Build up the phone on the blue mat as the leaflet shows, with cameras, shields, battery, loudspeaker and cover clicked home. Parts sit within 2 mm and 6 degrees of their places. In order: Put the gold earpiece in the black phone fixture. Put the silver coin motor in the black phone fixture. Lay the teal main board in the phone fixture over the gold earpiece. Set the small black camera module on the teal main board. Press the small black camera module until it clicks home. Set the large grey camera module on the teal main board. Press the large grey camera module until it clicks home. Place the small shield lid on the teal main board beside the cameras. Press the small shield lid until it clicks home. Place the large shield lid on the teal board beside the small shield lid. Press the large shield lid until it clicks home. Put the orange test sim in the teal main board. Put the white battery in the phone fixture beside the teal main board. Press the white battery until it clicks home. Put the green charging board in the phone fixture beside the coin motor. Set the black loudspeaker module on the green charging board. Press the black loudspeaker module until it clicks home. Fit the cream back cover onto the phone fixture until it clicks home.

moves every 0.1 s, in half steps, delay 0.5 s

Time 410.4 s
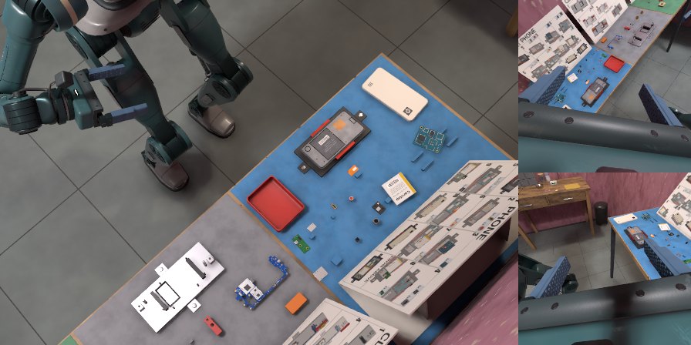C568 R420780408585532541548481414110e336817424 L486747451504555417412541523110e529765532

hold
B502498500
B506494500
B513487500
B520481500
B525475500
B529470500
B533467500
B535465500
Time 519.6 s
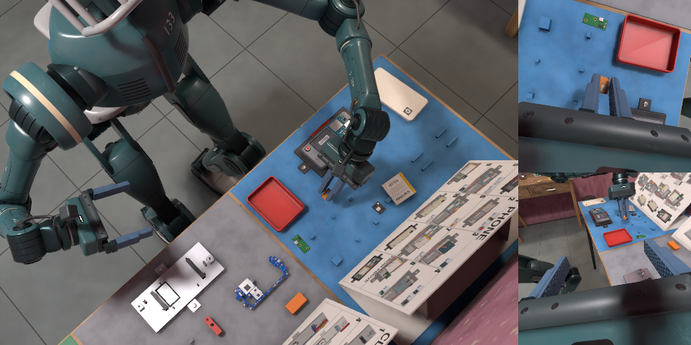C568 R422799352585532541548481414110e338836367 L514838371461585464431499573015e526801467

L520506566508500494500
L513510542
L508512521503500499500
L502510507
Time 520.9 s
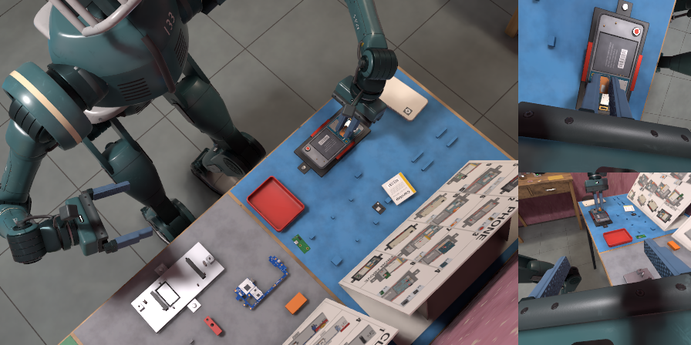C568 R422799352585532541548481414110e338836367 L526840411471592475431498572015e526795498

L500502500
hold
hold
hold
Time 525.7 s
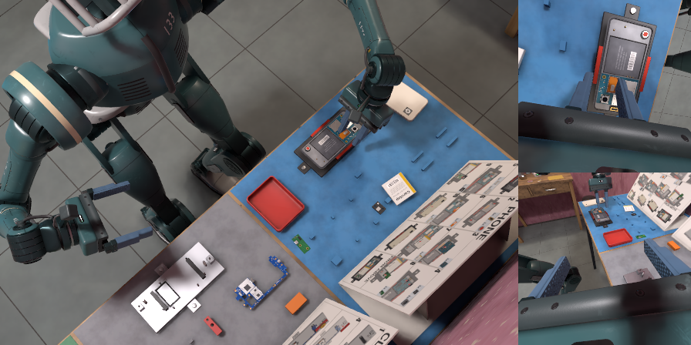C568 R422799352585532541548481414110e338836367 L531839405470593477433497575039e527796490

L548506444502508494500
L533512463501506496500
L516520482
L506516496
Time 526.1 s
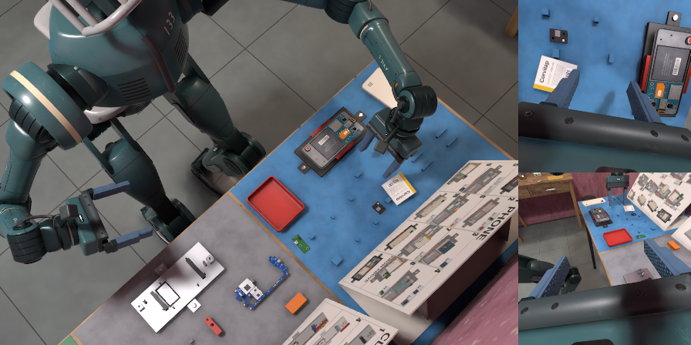C568 R422799352585532541548481414110e338836367 L543839391470594482440496580071e528794466

L503508499
hold
hold
hold
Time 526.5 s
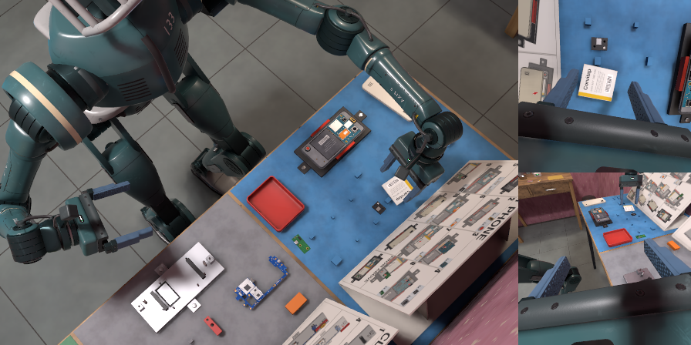C568 R422799352585532541548481414110e338836367 L554841377471595486446496584074e523787443

hold
L500502500497500501492
L500506500496500505500
L499508502494500511500
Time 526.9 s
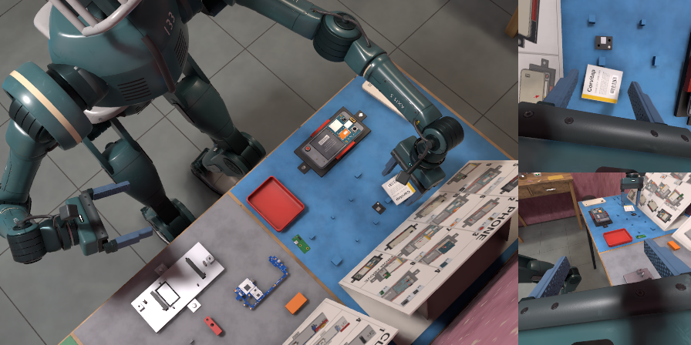C568 R422799352585532541548481414110e338836367 L555843376471595486446496584074e522788441

L500508500492500512500
L502508501492500510500
L502508501
L500508500
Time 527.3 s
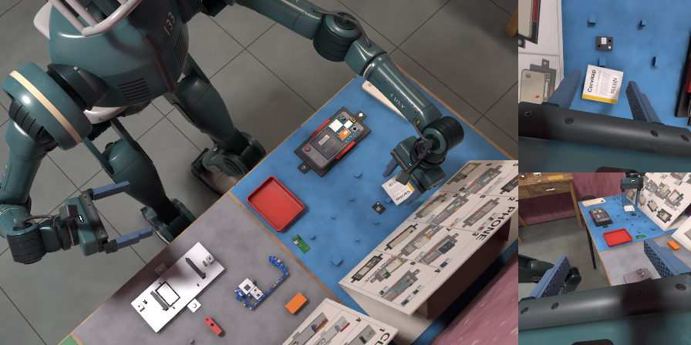C568 R422799352585532541548481414110e338836367 L555843376471594485446496584066e522788441

hold
L501506503
L502504501
L500504500
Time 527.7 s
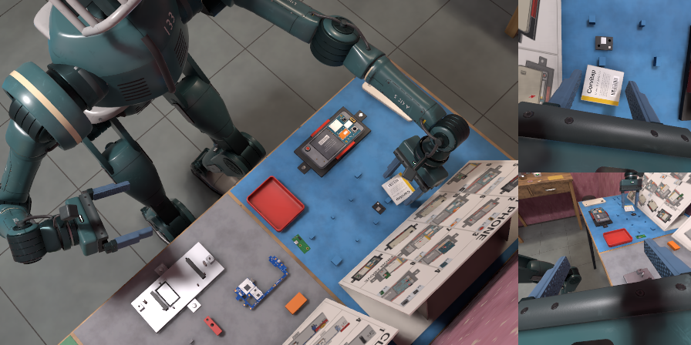C568 R422799352585532541548481414110e338836367 L555845376463591481446496584066e520788438

hold
hold
L502500501500500500488
hold
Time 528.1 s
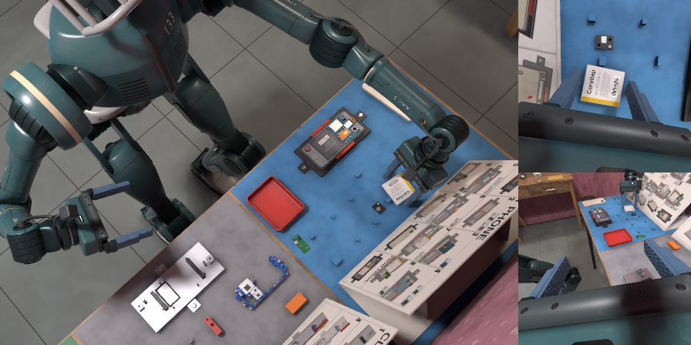C568 R422799352585532541548481414110e338836367 L555846377463591481446496584066e520788437

L500500500
hold
hold
L500500500500500500495
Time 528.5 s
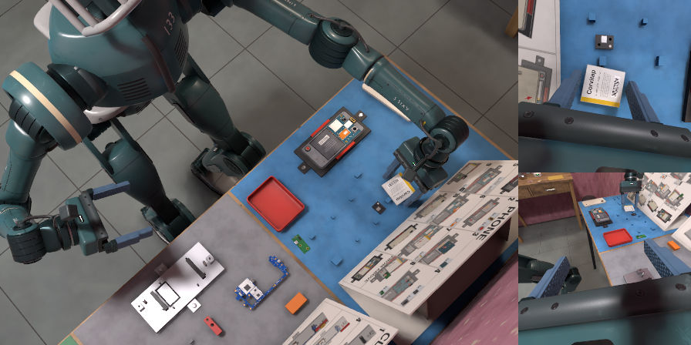C568 R422799352585532541548481414110e338836367 L555847377463591481446496584066e520788437

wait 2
L499484502
L499470504
L490468511499498502500
L475476517496496505500
L469482524496496505500
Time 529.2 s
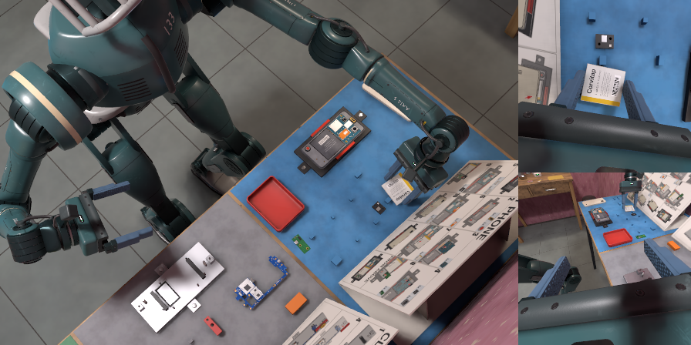C568 R422799352585532541548481414110e338836367 L555847377463591481447496584057e520788437

L467484525496496505500
L451488532496494505500
L434494546494490506500
L422496557493490508500
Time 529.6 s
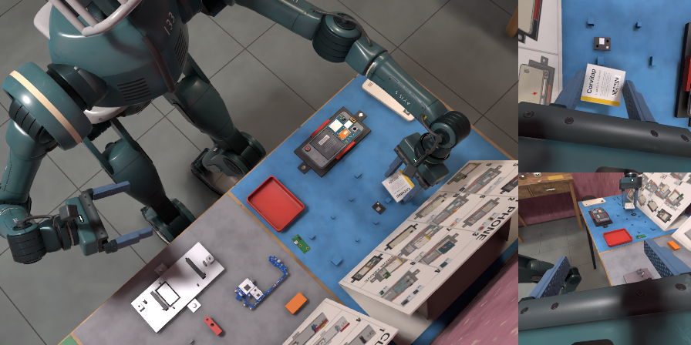C568 R422799352585532541548481414110e338836367 L555843377464591481446497584057e522788442

L417498559492490510500
L416498557492488510500
L418498557493488508500
L428500552494490506500
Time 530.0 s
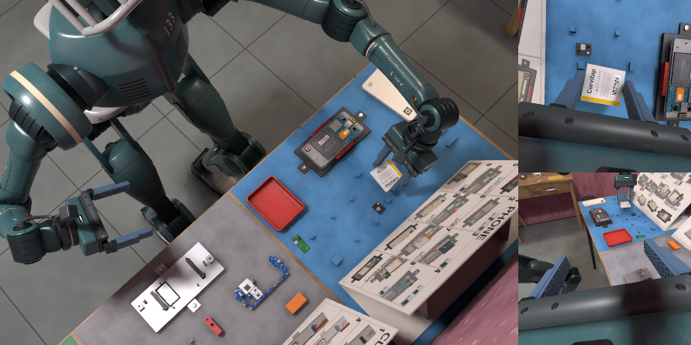C568 R422799352585532541548482414110e338836367 L547839383462589477443497582057e527794459

L440502541494494506500
L460508525496496505500
L479512514
L492510506499498502500
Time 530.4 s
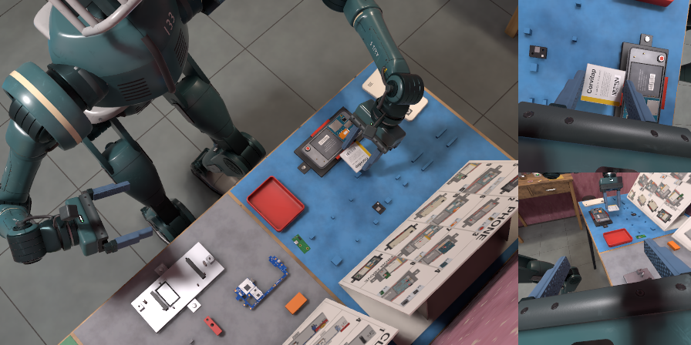C568 R422799352585532541548482414110e338836367 L530838395460586469436498577057e527799482

hold
hold
hold
L500502500
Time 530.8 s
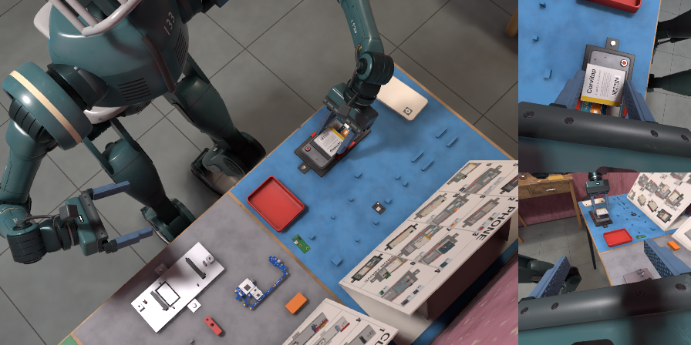C568 R422799352585532541548481414110e338836367 L517839404459583463432499573057e524799497

L501506498
L501508498
L501506498
L500506500
L500506500
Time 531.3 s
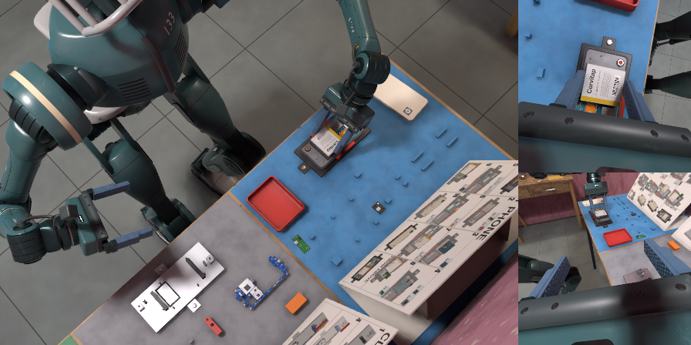C568 R422799352585532541548481414110e338836367 L516840405458583463431498573057e524799499

hold
L500504500
hold
L500504500
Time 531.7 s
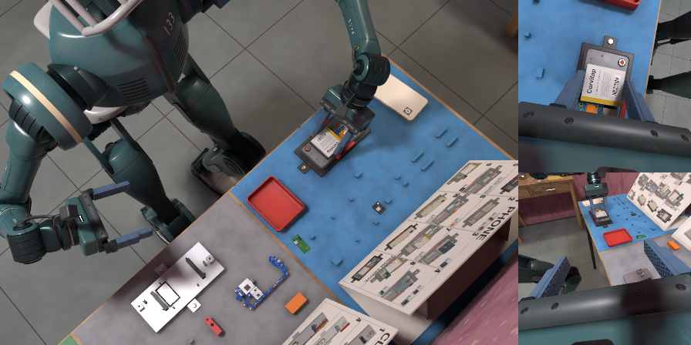C568 R422799352585532541548481414110e338836367 L516841404458583463431498573057e524800498

hold
L500500500
hold
hold
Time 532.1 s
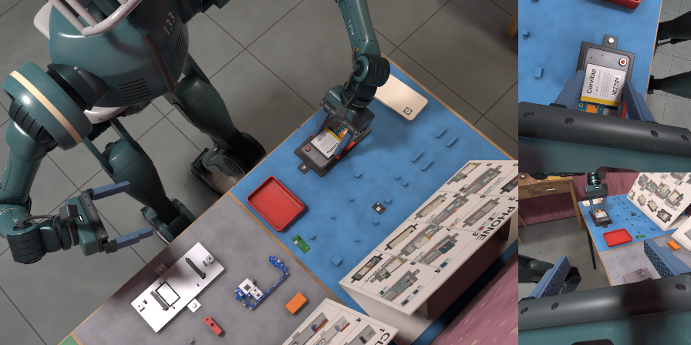C568 R422799352585532541548481414110e338836367 L516842404458583463432498573057e524800498

hold
hold
hold
L500500500500500500510
L500500500500500500504
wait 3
L500498500
L500494500
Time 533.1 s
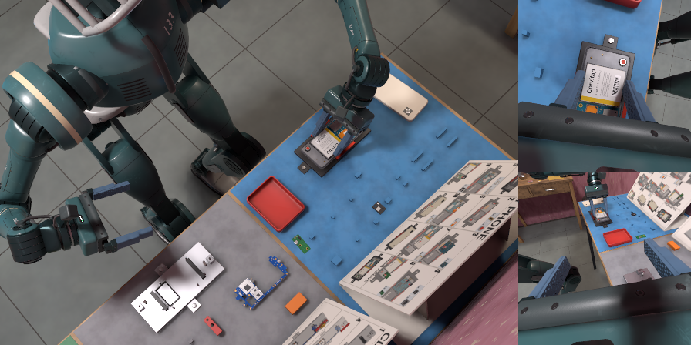C568 R422799352585532541548481414110e338836367 L516842404458583463431498573059e524800498

L500492500
L499490502
L500492500
L500496500
hold
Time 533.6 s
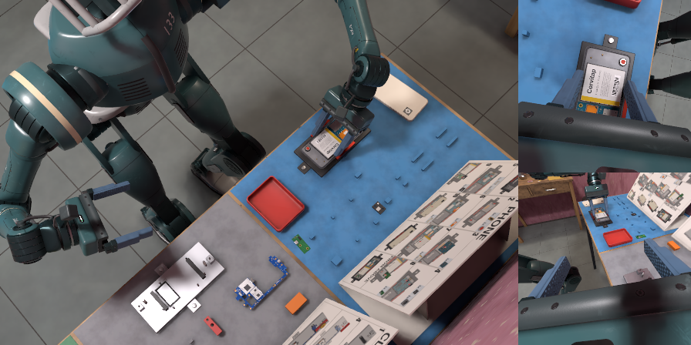C568 R422799352585532541548481414110e338836367 L516842404458583463431498573061e524800498

hold
L500500500500500500460
L500500500500500500460
L500500500500500500460
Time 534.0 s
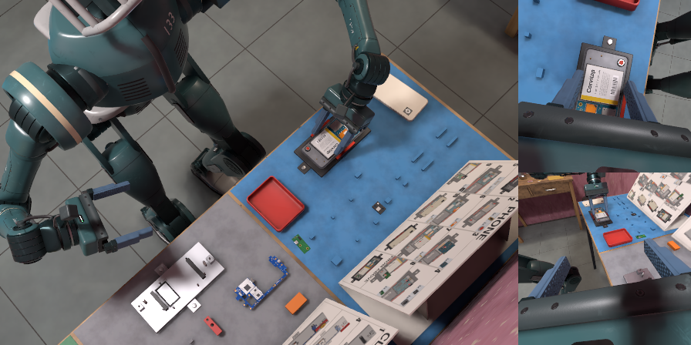C568 R422799352585532541548481414110e338836367 L516841405458583463431498573061e524800498

L500500500500500500467
hold
hold
hold
hold
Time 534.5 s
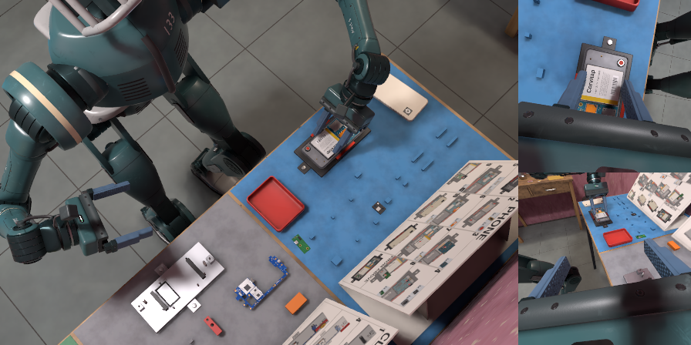C568 R422799352585532541548481414110e338836367 L516840404458583463431498573048e524800498

L501502498
L497504497
L495508496
L496510499
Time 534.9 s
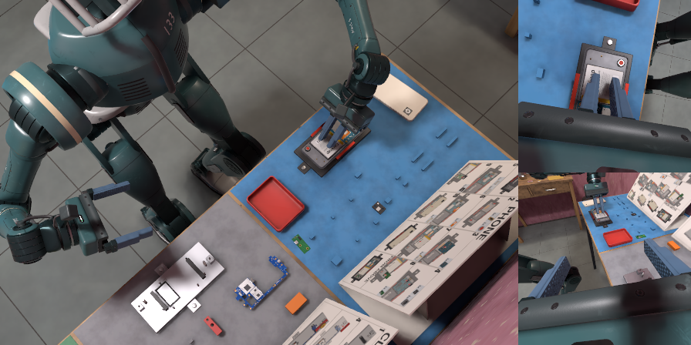C568 R422799352585532541548481414110e338836367 L516840404458583463431498573016e524800498

L500510500
L500514500
L500518500
L500522500
L500524500
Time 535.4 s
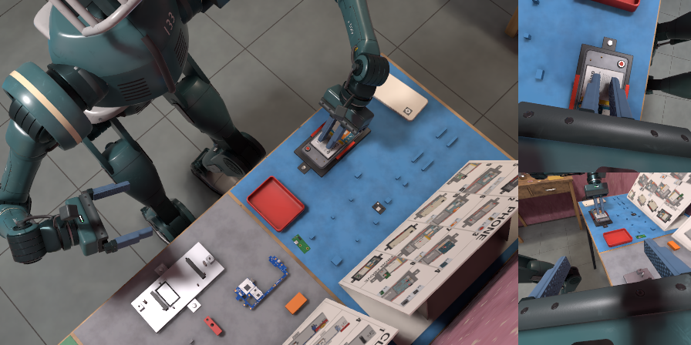C568 R422799352585532541548481414110e338836367 L516841404458583463431498573015e524800498

hold
L500520500
L500512500
L500504500
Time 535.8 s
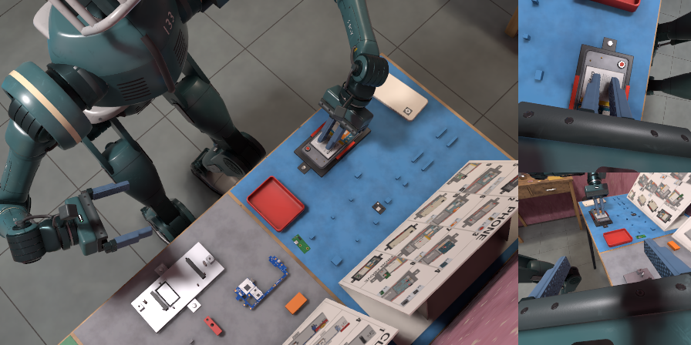C568 R422799352585532541548481414110e338836367 L516842404458582462432499573015e524800498

L500496500
L500490500
L500486500
L500490500
hold
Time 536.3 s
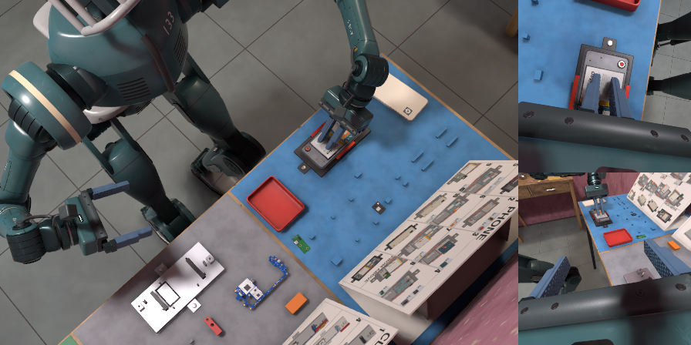C568 R422799352585532541548481414110e338836367 L516842404458582462432499573015e524801498

L500498500
hold
hold
L497494489497502501540
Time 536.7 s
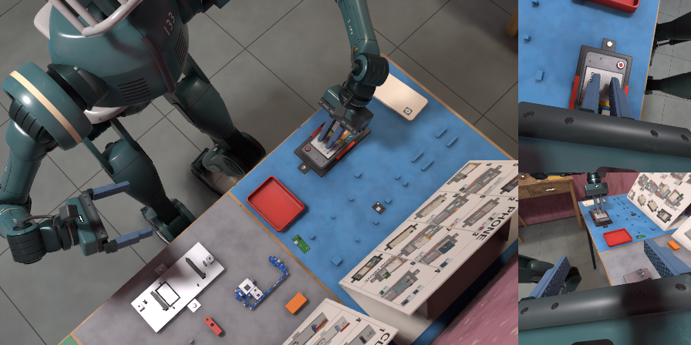C568 R422799352585532541548481414110e338836367 L516840404458583463432498573015e524800498

L490488472497502501540
L483490444497502503540
L476496420496502505500
L472500407496504505500
L471500404494504504500
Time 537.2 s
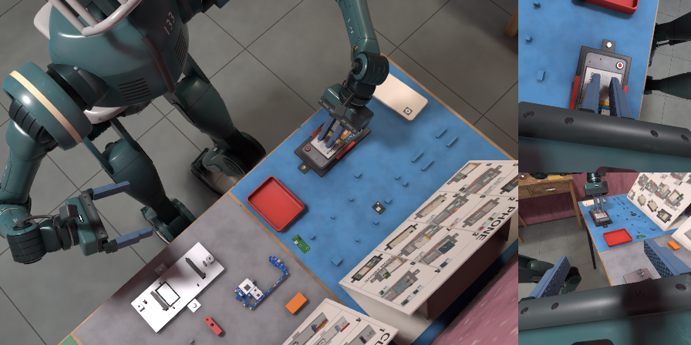C568 R422799352585532541548481414110e338836367 L516839404458583463431498573015e524800498

L471500402494504504500
L471502404494502504500
L471502402494502504500
L471502402494504504500
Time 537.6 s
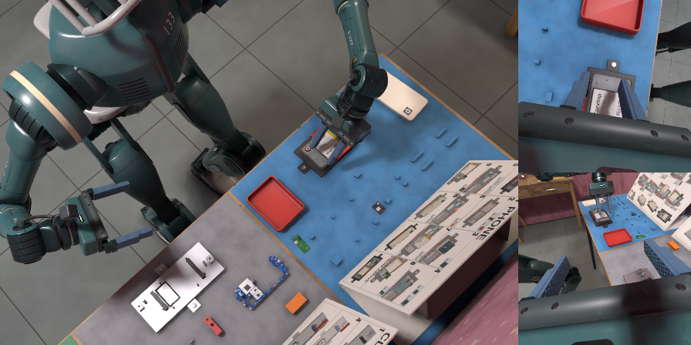C568 R422799352585532541548481414110e338836367 L512838393456581461433498574047e525803488

L471502402494504504500
L474502407494502504500
L479510424494502504500
L485520444
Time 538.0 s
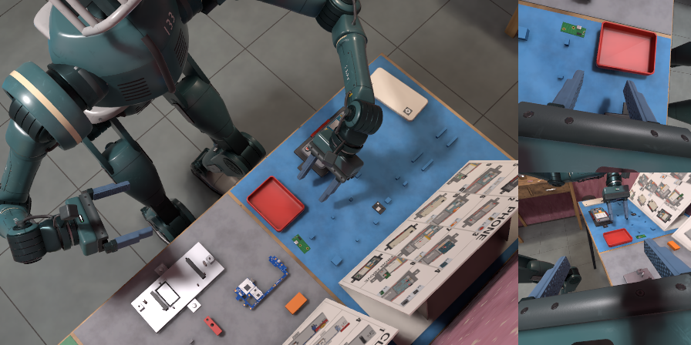C568 R422799352585532541548481414110e338836367 L506838373451578460435498576060e524806468

L492526472497500501500
L499522491
L502516501
hold
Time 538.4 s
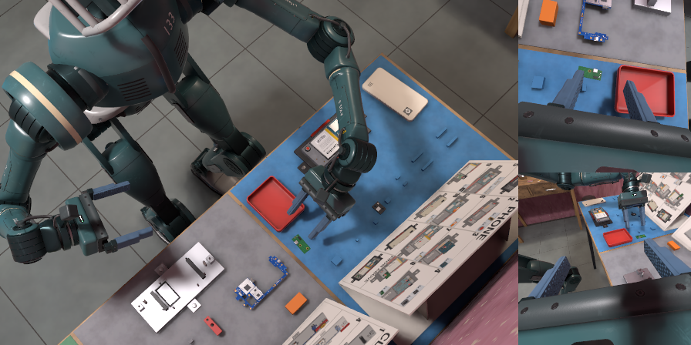C568 R422799352585532541548481414110e338836367 L500838352447574459437498578060e519806449

hold
hold
L500502500500500500492
L500504500
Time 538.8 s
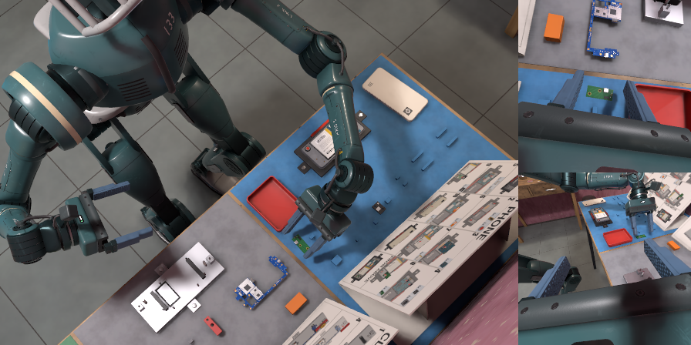C568 R422799352585532541548481414110e338836367 L498843345446573458438499578060e515807442

L500508500
L503510499
L501510498
L500508500
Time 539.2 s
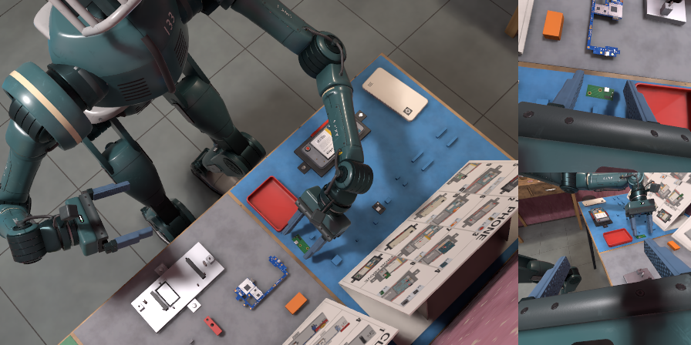C568 R422799352585532541548481414110e338836367 L498844345446573458438499578060e515807442

L500508500
L500508500
L498506499
L500506500
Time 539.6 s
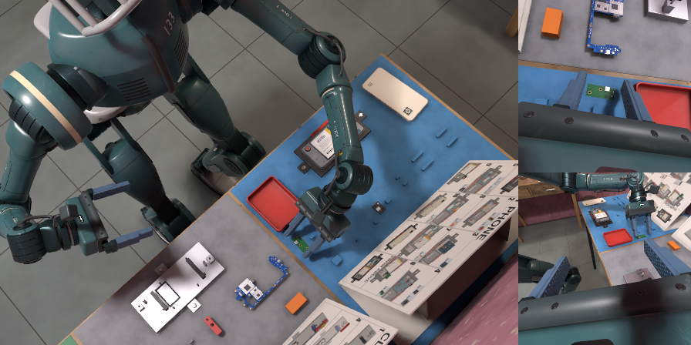C568 R422799352585532541548481414110e338836367 L498845345446573458438499578052e515808442

hold
L500504500
hold
L500506500
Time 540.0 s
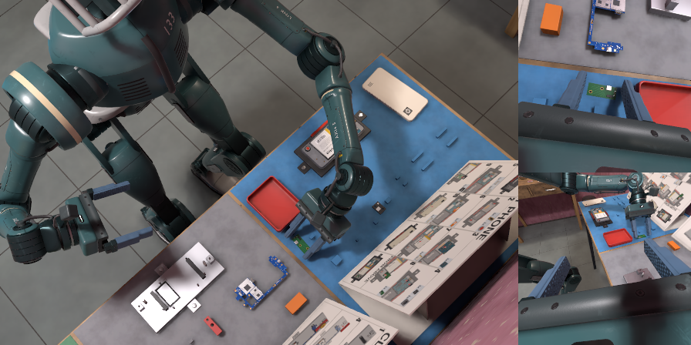C568 R422799352585532541548481414110e338836367 L498847345446573458438499578052e514809442

hold
hold
L500506500500500500490
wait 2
L500506500501500498497
hold
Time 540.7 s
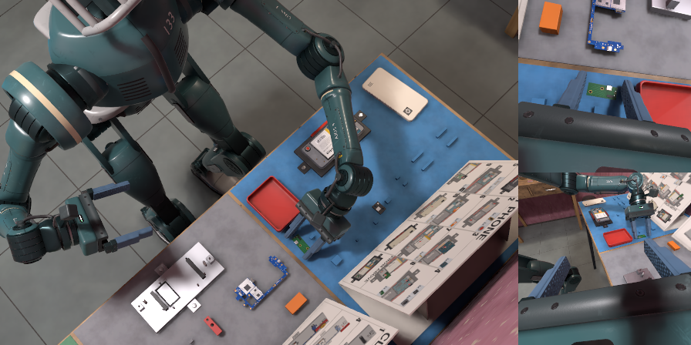C568 R422799352585532541548481414110e338836367 L498847345446573458438499578052e514809442

hold
L499484502500500500500
L500462506
L506448532
L514454566500498500500
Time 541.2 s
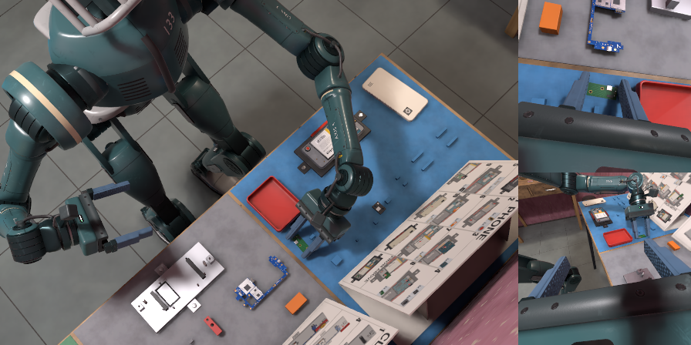C568 R422799352585532541548481414110e338836367 L498847345446573458438499578044e514809442

L521472591499496502500
L522488600499494502500
L521500602
L523502602500496500500
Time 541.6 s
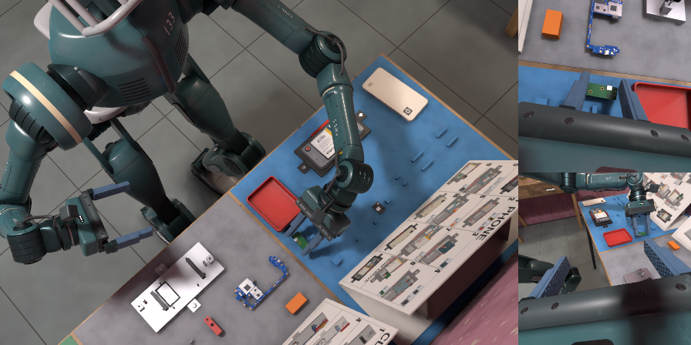C568 R422799352585532541548482414110e338836367 L498844345446573458438499578044e515808442

L523500602500496500500
L521502602502496501500
L519502588501496503500
L517504571
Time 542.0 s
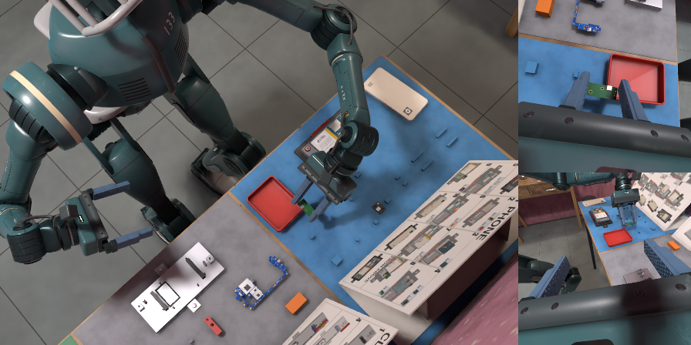C568 R422799352585532541548481414110e338836367 L502837365447572455435500576044e522808460

L510510545
L505514525500500500500
L501512509
hold
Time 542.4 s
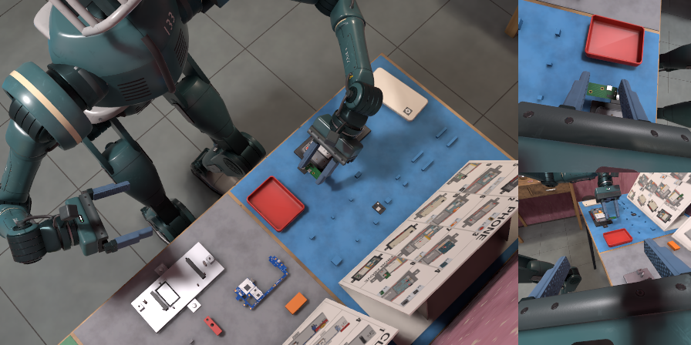C568 R422799352585532541548481414110e338836367 L506837384449573454433500574044e524807482

hold
hold
L500502500
L501508498
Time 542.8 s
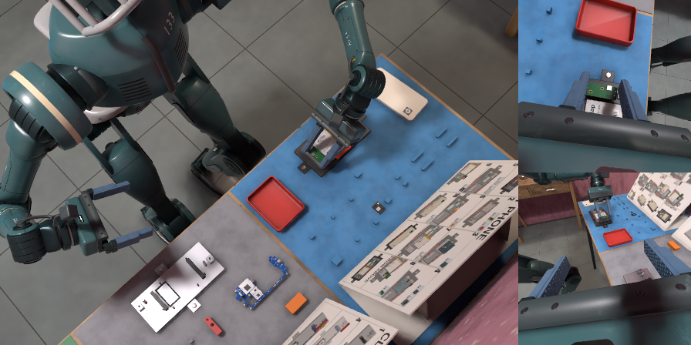C568 R422799352585532541548481414110e338836367 L509839394449572453432499573044e523806493

L501510498
L500508500
L500504500
L500504500
hold
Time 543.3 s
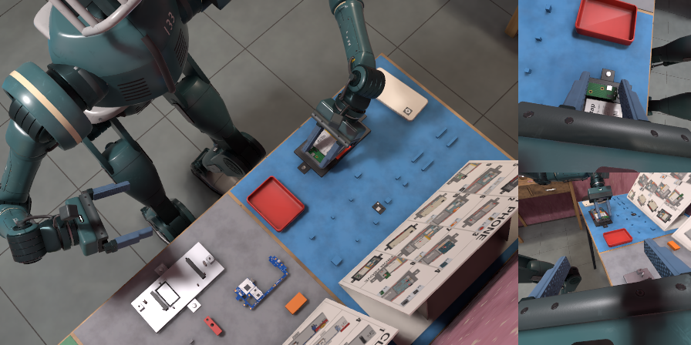C568 R422799352585532541548481414110e338836367 L509840394449572453432499573044e523806494

L500502500
L500502500
L500504500
hold
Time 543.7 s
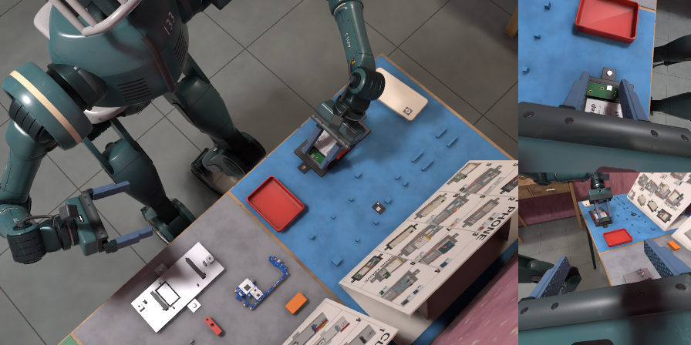C568 R422799352585532541548481414110e338836367 L509842394449572453432499573044e522806493

L500502500
L500504500
hold
L500500500
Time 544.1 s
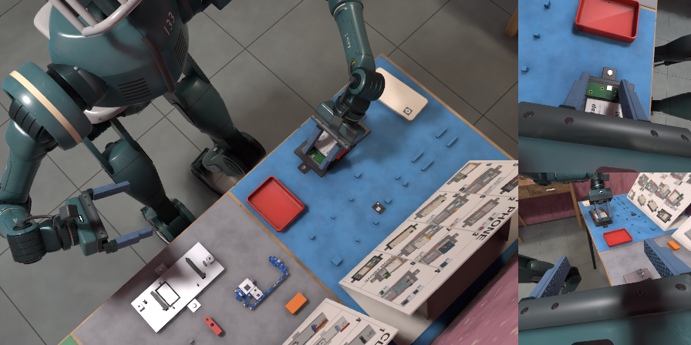C568 R422799352585532541548481414110e338836367 L509842394449572453432499573044e522807493

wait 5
L500500500500500500504
hold
hold
L500496500
L500494500
L500490500
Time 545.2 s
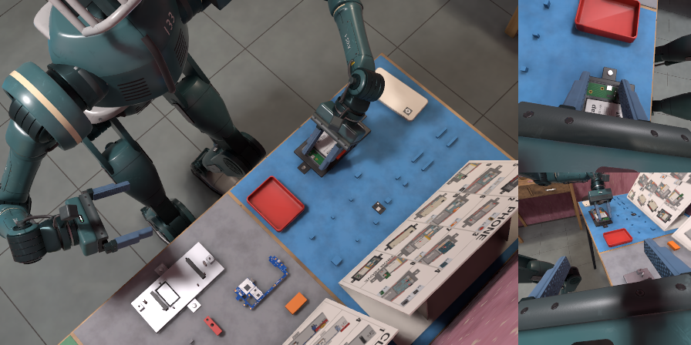C568 R422799352585532541548481414110e338836367 L509842394449572453432499573044e522807493

L500490500
L502492501
hold
L500500500
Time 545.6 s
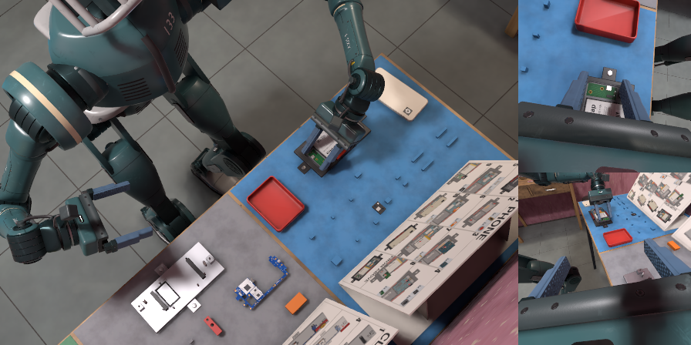C568 R422799352585532541548481414110e338836367 L509842394449572453432499573048e522807493

hold
L500500500500500500494
L508494494
L517488487503500499500
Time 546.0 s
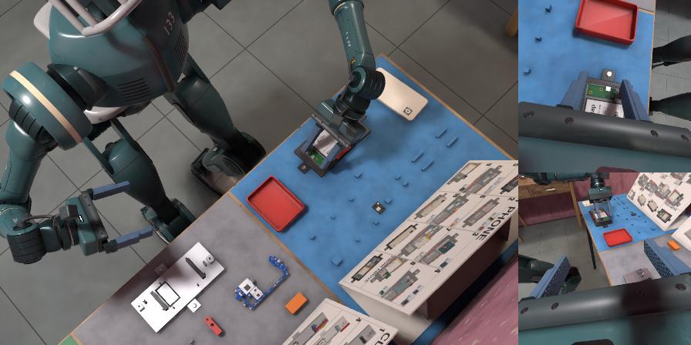C568 R422799352585532541548481414110e338836367 L509840394449572453432499573048e522806493

L537488472503500497500
L555494455506500496500
L567500444506500494500
L570502441506498494500
L572502442507498492500
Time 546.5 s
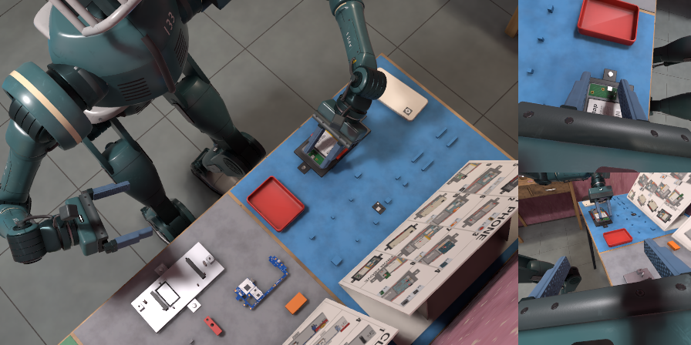C568 R422799352585532541548481414110e338836367 L510840393449572453432499573042e523806493

L572500442507500492500
L572500440507500492500
L569504443506498494500
L557512456504498493500
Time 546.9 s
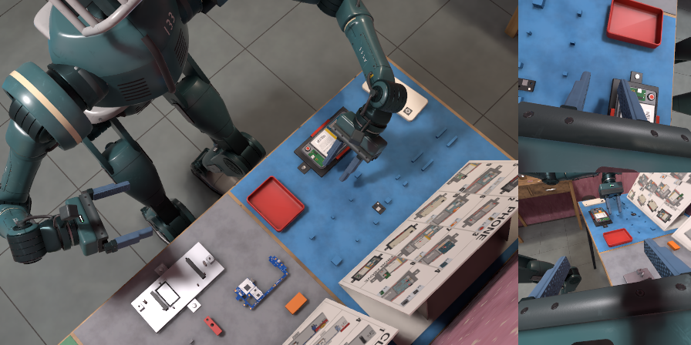C568 R422799352585532541548481414110e338836367 L522839384451576456432499573042e525805481

L540522469
L520526483
L508524494
L502514501
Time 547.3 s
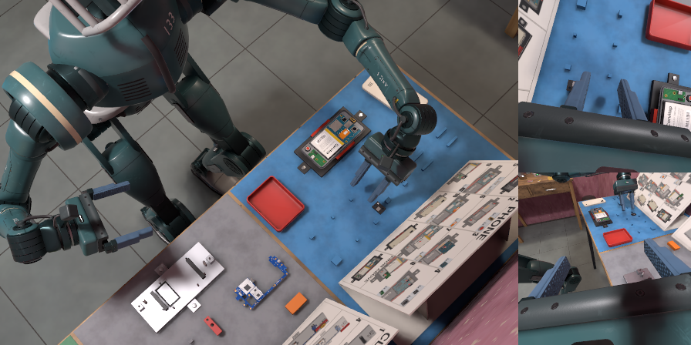C568 R422799352585532541548481414110e338836367 L537839371455580460432498573042e525800462

L500506500
hold
hold
L500500500502500501490
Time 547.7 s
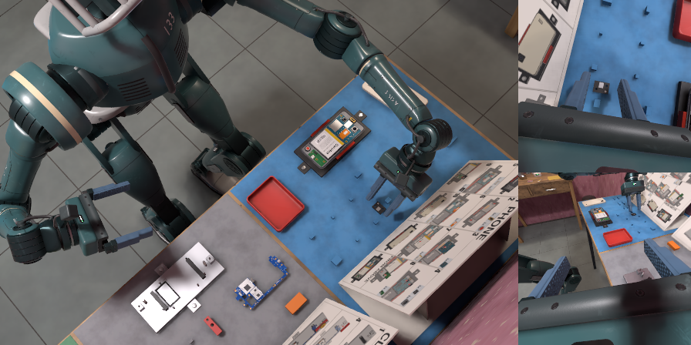C568 R422799352585532541548481414110e338836367 L544843366457581461431499573042e523796448

L500502500
L500506500500500500500
L500508500
L500508500
